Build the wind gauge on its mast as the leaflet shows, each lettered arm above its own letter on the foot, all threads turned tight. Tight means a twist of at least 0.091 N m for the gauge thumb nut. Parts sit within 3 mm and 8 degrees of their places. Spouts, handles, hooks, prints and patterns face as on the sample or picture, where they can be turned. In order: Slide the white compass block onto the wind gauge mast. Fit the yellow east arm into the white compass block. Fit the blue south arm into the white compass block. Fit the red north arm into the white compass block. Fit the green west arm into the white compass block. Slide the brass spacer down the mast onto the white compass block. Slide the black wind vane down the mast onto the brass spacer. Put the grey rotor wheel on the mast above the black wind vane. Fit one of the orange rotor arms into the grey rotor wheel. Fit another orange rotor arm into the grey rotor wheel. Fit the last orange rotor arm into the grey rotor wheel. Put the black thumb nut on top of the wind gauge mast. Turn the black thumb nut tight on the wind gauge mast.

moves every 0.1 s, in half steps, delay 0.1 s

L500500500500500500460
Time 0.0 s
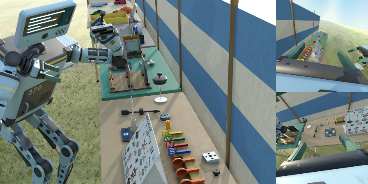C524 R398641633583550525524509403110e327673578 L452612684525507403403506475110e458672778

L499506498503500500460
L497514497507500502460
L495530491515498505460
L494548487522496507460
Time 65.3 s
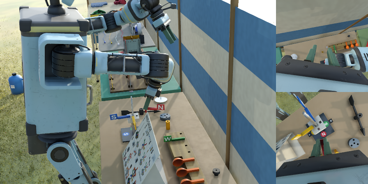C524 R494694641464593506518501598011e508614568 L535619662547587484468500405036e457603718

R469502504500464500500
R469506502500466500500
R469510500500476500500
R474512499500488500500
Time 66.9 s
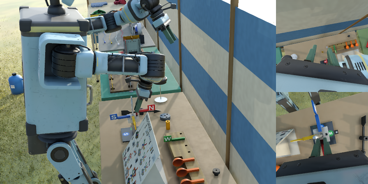C524 R484698641464593496491501600011e505617573 L535619662547587484468500405036e457603718

R500512498
R500512500
R500512500
R500512500502502500500
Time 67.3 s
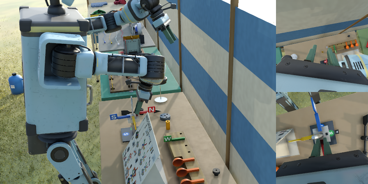C524 R484701641464593496491501600011e504618574 L535619662547587484468500405036e457603718

R502512500
R502510500
R500510502
R500512502
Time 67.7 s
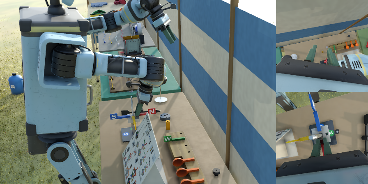C524 R484703641463593497492500600011e504620574 L535619662547587484468500405036e457603718

R500512500
R500518500
R500522500
R500500500
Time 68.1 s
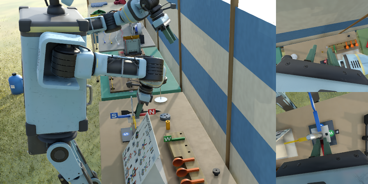C524 R484703642462593497492500600011e503621574 L535619661547587484468500405036e457603718

hold
hold
hold
hold
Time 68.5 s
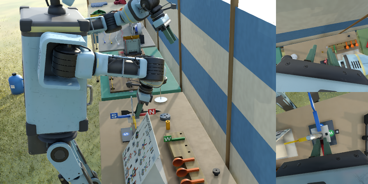C524 R484703642463593497492500600011e504620574 L535619662547587484468500405036e457603718

hold
R500502500500500500517
hold
hold
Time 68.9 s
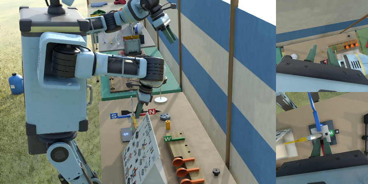C524 R484704642463593497492500600019e504620574 L535619662547587484468500405036e457603718

hold
R502492500
R506478499
R517464497500506500500
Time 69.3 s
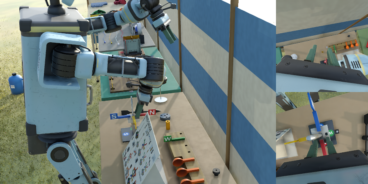C524 R484702642463593497492500600028e504619573 L535619662547587484468500405036e457603718

R529454496500518500500
R536454491500528502500
R540466483500534502500
R541480480500536502500
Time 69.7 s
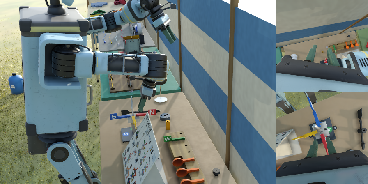C524 R491693640463593503507500600028e508614566 L535619662547587484468500405036e457603718

R542486476500538502500
R542488474500538502508
R542492474502538502500
R540496471502538502500
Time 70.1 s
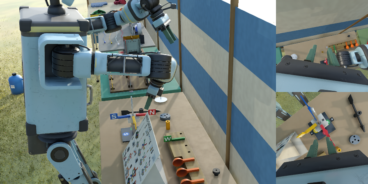C524 R500690635464592513535500594036e511612555 L535619662547587484468500405036e457603718

R541496469502538502500e506488450
R541496469502538502500
R541498469502538502500
R539502469500538502500
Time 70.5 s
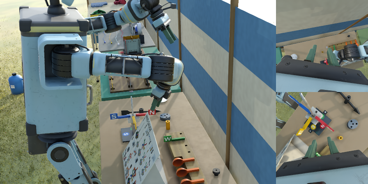C524 R509689628468592524560500580036e512610544 L535619662547587484468500405036e457603718

R539502467500538500500
R537502467502538500500 L500506498
R536504464502538502500 L500518490500498500500
R536506464502538502500 L500538478500494502500
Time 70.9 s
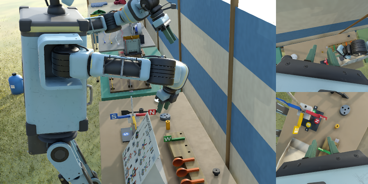C524 R517689621475591534581500559036e511609534 L535620661547587484468500405036e457604718

R536506462502538500500 L503562466500490502500
R534506462502538500500 L504584458502488502500
R532506462502538500500e494488460 L503592452502486502500
R532508462502538500500 L504596450500486502500
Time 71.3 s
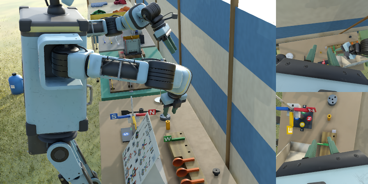C524 R525691613485590540594500534036e509608524 L536634653547588488475500403036e460612713

R531510459502538500500 L504596450500486502500
R529510459502538498500 L503596452501486504500
R527510458502538498500 L503596452501486504500
R527510458502538500500 L503598452500486502500
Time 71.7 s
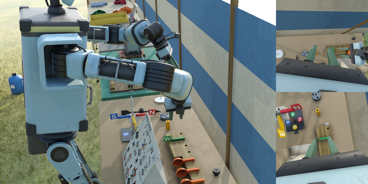C524 R531693604498590544600499506036e507606516 L537655643546589494485500401036e463622703

R527512458502538500500 L503598454500486502500
R525514458502538500500 L503596454500486502500
R523514458502538500500e489496475 L503598454500486502500
R523514458502538498500 L503600456500486502500
